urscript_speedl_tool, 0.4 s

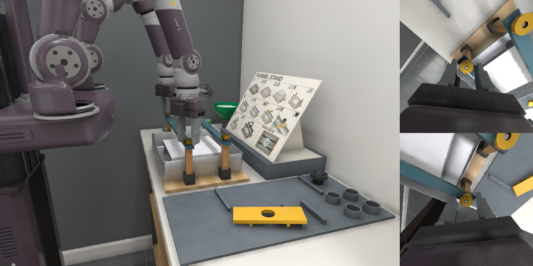R -36 244 732, 1 100 0, 82 -1 -58, 43. L -139 243 1088, 0 100 0, 80 0 -59, 43. Base. Camera 406, 0 30 96, 100 1 0

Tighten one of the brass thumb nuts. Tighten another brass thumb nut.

speedl(in_tool([0.000, -0.001, -0.001, 0.00, 0.01, -2.15]), a=5) # right
rq_move(138) # right
speedl(in_tool([-0.001, -0.002, 0.000, -0.01, 0.01, -2.15]), a=5) # left
rq_move(138) # left
set_base([0.000, 0.000, 0.000])
